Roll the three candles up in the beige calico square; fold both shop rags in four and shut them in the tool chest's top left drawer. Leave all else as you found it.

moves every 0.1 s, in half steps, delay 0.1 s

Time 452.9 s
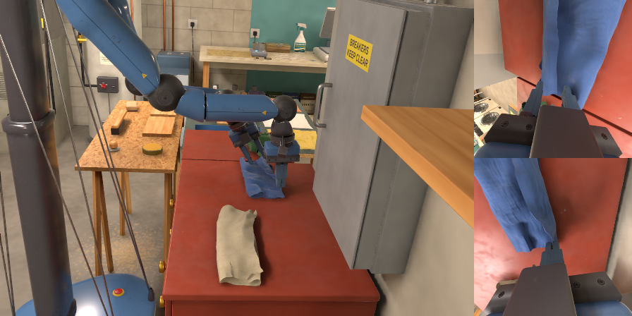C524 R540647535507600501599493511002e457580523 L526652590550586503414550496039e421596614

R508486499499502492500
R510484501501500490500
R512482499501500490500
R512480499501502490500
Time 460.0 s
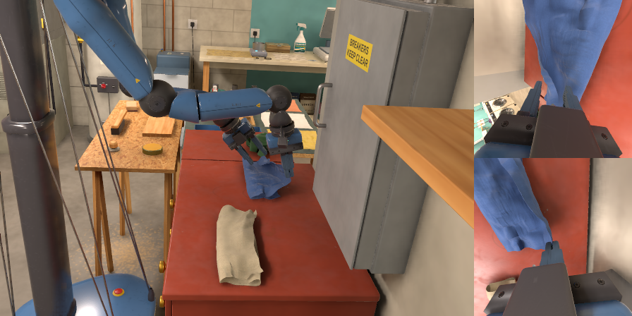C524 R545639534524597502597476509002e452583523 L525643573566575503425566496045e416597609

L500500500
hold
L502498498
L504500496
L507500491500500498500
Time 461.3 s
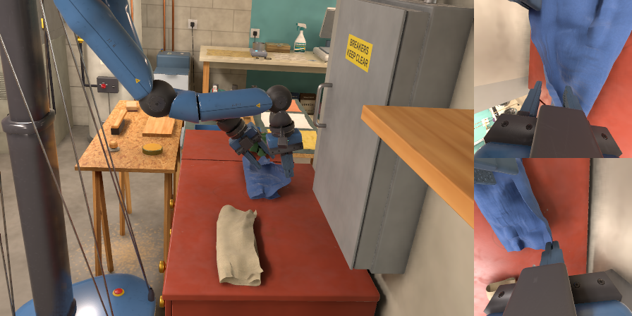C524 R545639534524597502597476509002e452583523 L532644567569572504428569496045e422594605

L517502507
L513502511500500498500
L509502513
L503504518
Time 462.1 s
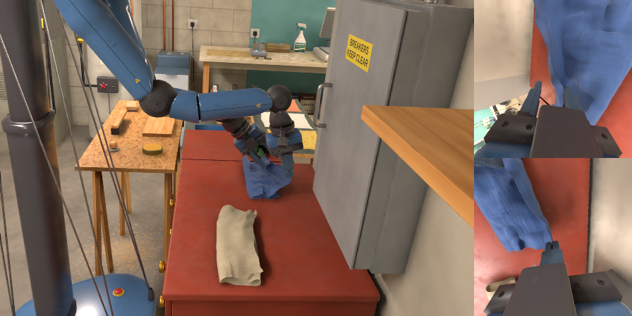C524 R545639534524597502597476509002e452583523 L535646574570571504429570496045e423594607

L497504520
L495504520
L495504520500500500497
L495504520
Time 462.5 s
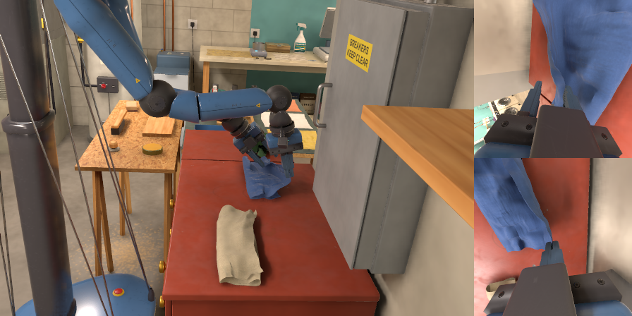C524 R545639534524597502597476509002e452583523 L534647578570571504429570496045e422595609

L497504516
L497504510
L498502506
L500500504
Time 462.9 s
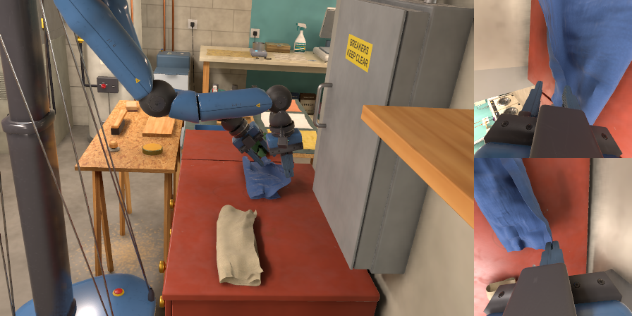C524 R545639534524597502597476509002e452583523 L534648581570571504429570496042e420596611

L500498502
hold
hold
L498496498500500502500
L496492494500500506503
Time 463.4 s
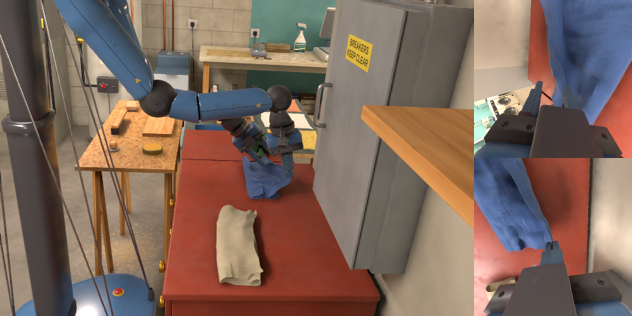C524 R545639534524597502597476509002e452583523 L534648582570571504429570496042e420596611

L493484490499500512500
L491478487499500516500
L489476483499500520500
L490476477498500522500
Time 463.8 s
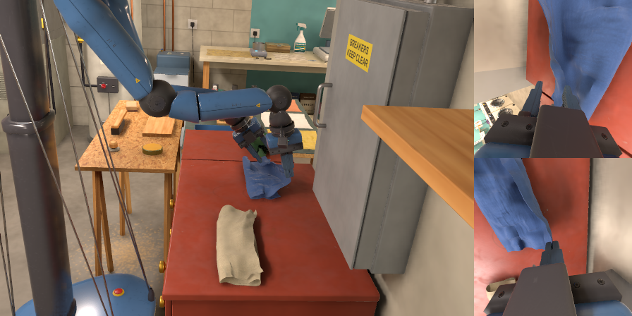C524 R545639534524597502597476509002e452583523 L532643579561579504421561495045e423594609

L494476472498500524500
L496478468500500526500
L496482466500500526500
L498482466498500524500
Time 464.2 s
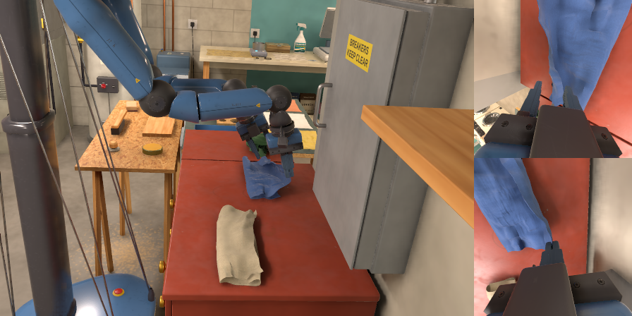C524 R545639534524597502597476509002e452583523 L531639573547588503412547495045e430591606

L498482470498500522500
L498484474499500518500
L497490482499500514500
L497492490499500508500
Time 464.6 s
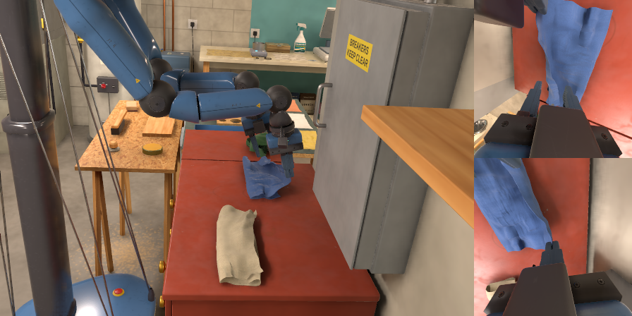C524 R545639534524597502597476509002e452583523 L530636566532595502405532494045e440584600

L500496496500500504500
hold
hold
hold
L500502498500500498500
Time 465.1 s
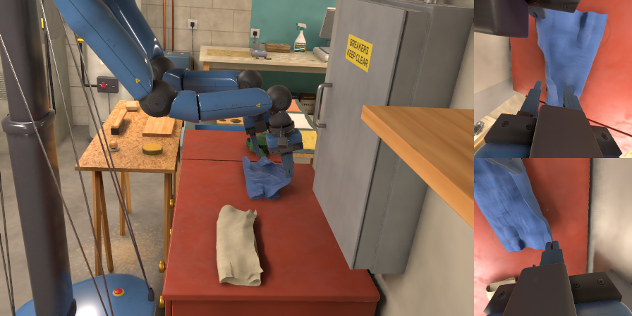C524 R545639534524597502597476509002e452583523 L530635566530595502405530495045e441583599

L502504498500500496500
L504508498500500494500
L506514496499500492500
L506518494501500490500
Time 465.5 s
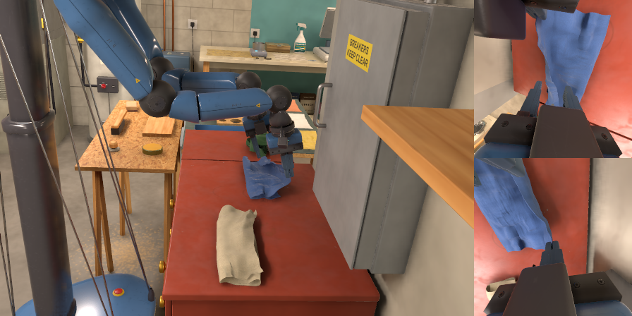C524 R545639534524597502597476509002e452583523 L531637565534594502406534494045e440584599

L507518491501500488500
L507518491501500488500
L508518493501500488500
L510520495499500486500
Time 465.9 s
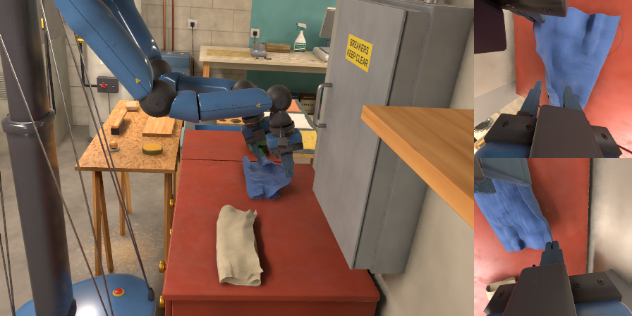C524 R545639534524597502597476509002e452583523 L533641563541591503409542495045e438585599

L512520495501500486500
L512518497501500486500
L514516497501500486500
L516512499501500486500
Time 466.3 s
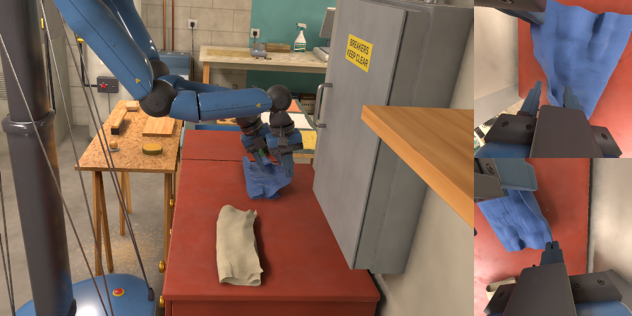C524 R545639534524597502597476509002e452583523 L535645563551586503414551495045e436586599

L518506499499500488500
L518504501499500492500
L516500503
L512498501500500496500
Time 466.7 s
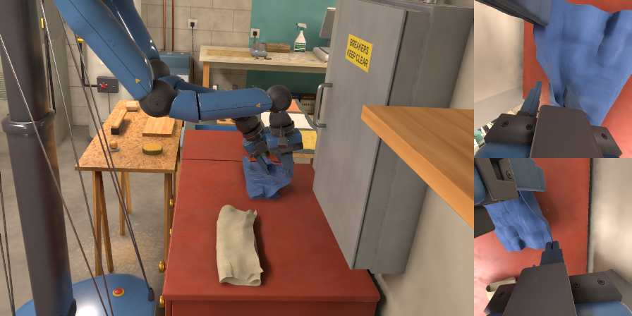C524 R545639534524597502597476509002e452583523 L539647562557582503418557495045e437585599

L508500501
hold
L500498500
hold
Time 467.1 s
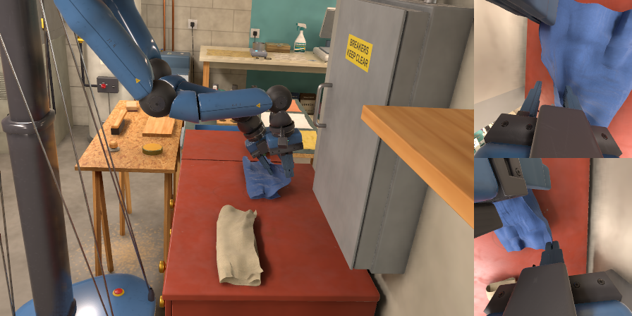C524 R545639534524597502597476509002e452583523 L541647563558581503419558495045e438585598

hold
L502500502
L504500504502500500497
L505500508
L507500510500500500500
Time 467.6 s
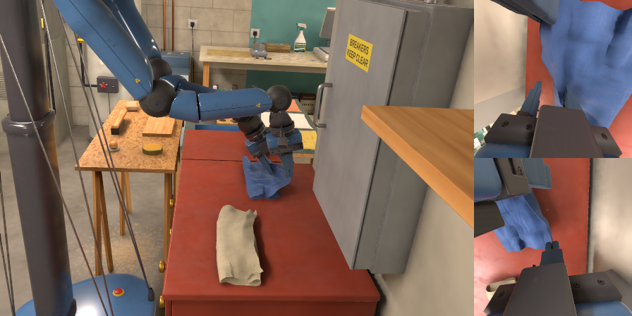C524 R545639534524597502597476509002e452583523 L542647563558581504419558495045e438584598

L505500514
L503498518500500502497
L500500522
L496500522500500502500
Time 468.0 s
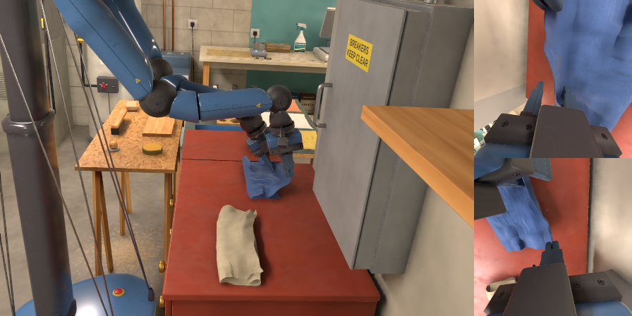C524 R545639534524597502597476509002e452583523 L543647567558582504418558495038e439584599

L493502521
L495500520498500502500
L494500523
L494500523500500502497
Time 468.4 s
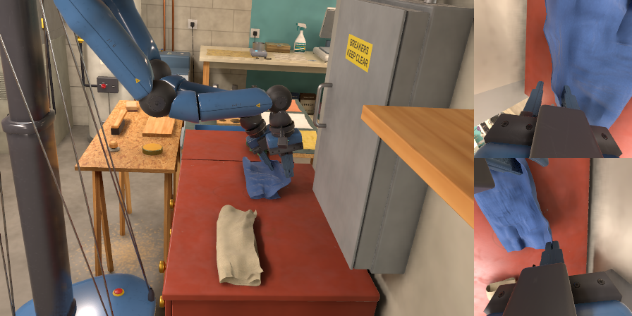C524 R545639534524597502597476509002e452583523 L542647571556583503418556495038e437586602

L493502521500500504500
L493500521500500502496
L493500521500500502500
L491500521
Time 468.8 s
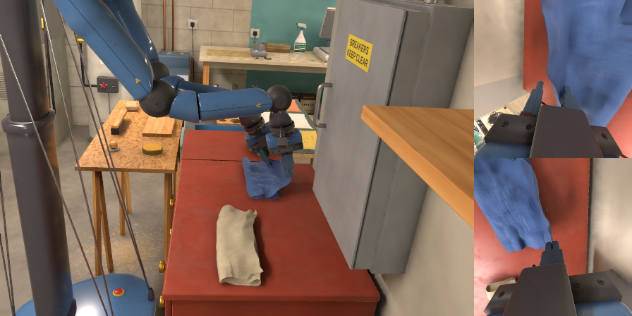C524 R545639534524597502597476509002e452583523 L540648577555584503416555495034e435588605

L491500521500500502500
L491502521500500502500
L493502519500500502500
L495500516500500502500
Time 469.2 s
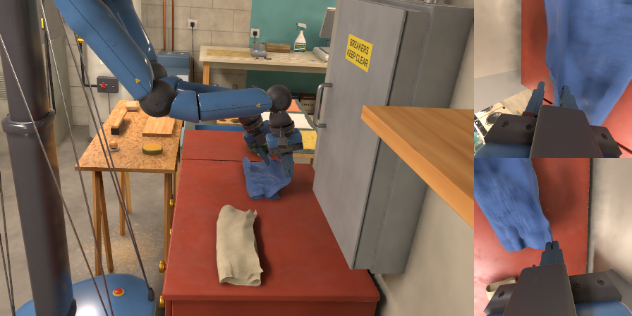C524 R545639534524597502597476509002e452583523 L538648581553584503416553495034e433590607

L497500510500500502497
L496500506500500502497
L498498504500500500497
L500498502500500500497
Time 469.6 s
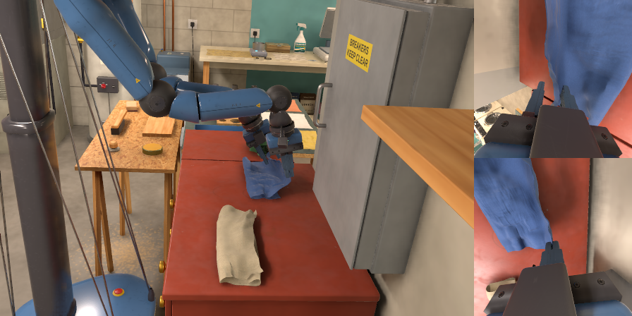C524 R545639534524597502597476509002e452583523 L538648583552585503415553495031e432590608

L500500500
hold
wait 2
L500500500
L500502500500500502500
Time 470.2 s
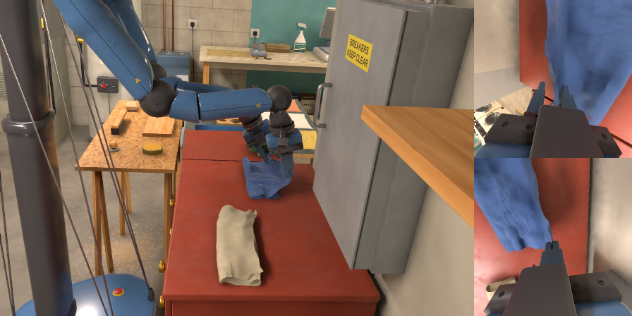C524 R545639534524597502597476509002e452583523 L538648583552585503415552495031e432590608

L500506502500500506500
L500508502499500510500
L500510502499500510500
L500510502499500510500
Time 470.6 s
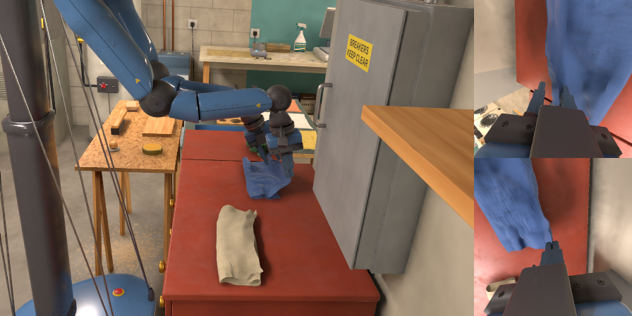C524 R545639534524597502597476509002e452583523 L538650583548588502412548495031e435589608

L500506500501500508500
L500502500500500504500
hold
L500500500
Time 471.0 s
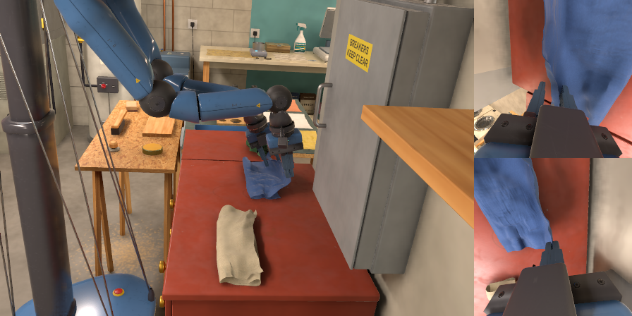C524 R545639534524597502597476509002e452583523 L538651583544590502410544495031e438587607

hold
hold
hold
L500500500500500500469
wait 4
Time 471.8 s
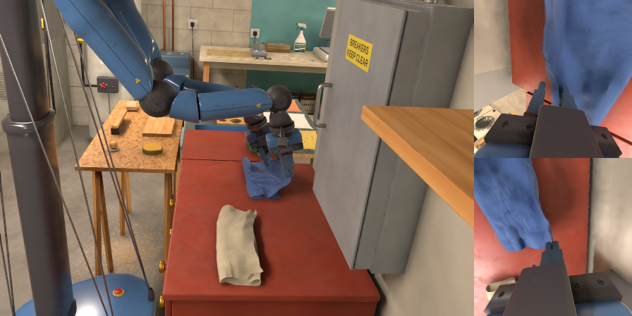C524 R545639534524597502597476509002e452583523 L538651583544590502410544495031e438587607

hold
hold
hold
hold
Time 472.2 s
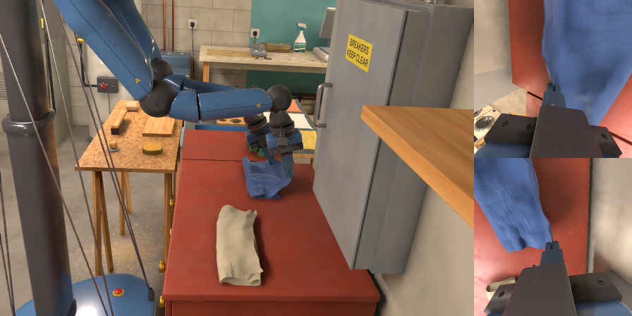C524 R545639534524597502597476509002e452583523 L538651583544590502410544495002e438587607

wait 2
R496498500 L496492500500500502500
R494496500500502500500 L494486500500500504500
R488492499 L490478501500500506500
R482490499500502500500 L486468501498500506500
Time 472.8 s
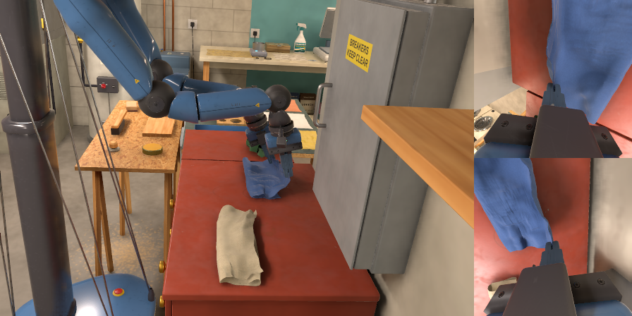C524 R544638534524597502597476508002e451584523 L537649583542591502409542495002e438587608

R474488498500502500500 L480462501499500508500
R466484498500502500500 L472460500501500510500
R460482497500502500500 L466462500501500512500
R456482497500502502500 L462468499499500512500
